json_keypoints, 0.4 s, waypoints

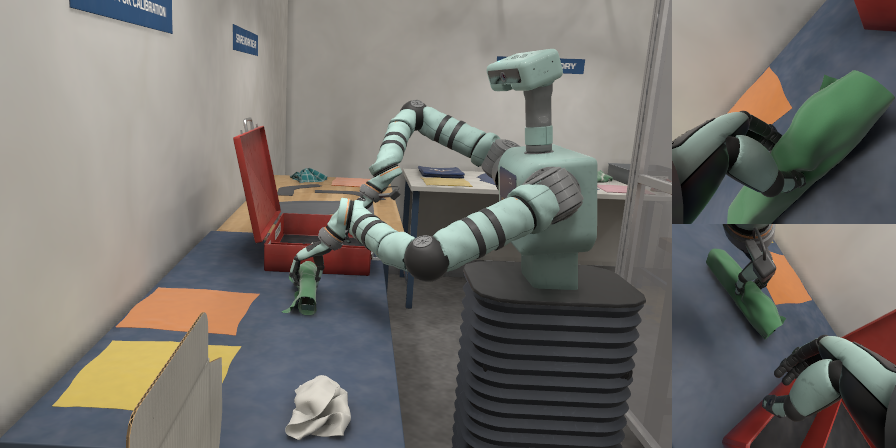R 483 -85 116, -8 -2 -100, 95 30 -9, 23, tips 12 21 104, 18 57 105, 3 58 105. L 592 99 44, 0 0 -100, -99 -10 0, 22, tips 11 -21 105, 18 -54 105, 4 -56 106. Base. Camera 457 1514 528, 5 -97 -23, -100 -6 4
{"right": {"points": [492.5, -82.2, 235.9, 462.0, -91.5, 118.2, 503.3, -78.5, 114.5], "thumb": [12.4, 21.5, 104.2], "index": [17.7, 57.1, 105.1], "middle": [3.0, 57.9, 105.3]}, "left": {"points": [591.7, 98.9, 164.2, 570.8, 96.9, 44.2, 612.4, 101.1, 44.1], "thumb": [11.5, -20.7, 104.8], "index": [17.7, -54.3, 105.0], "middle": [3.9, -55.8, 105.9]}, "base": [0.0, 0.0, 0.000]}

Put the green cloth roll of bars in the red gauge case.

{"right": {"points": [489.4, -85.2, 239.3, 458.8, -94.6, 121.6, 500.0, -81.5, 117.9], "thumb": [12.5, 21.2, 104.2], "index": [17.6, 57.2, 105.1]}, "left": {"points": [591.2, 98.8, 171.7, 577.5, 98.0, 51.7, 604.5, 99.9, 51.6], "thumb": [16.9, -61.2, 85.0], "index": [16.5, -29.2, 93.8], "middle": [4.0, -41.9, 99.1]}, "base": [-0.1, -0.1, 0.000]}
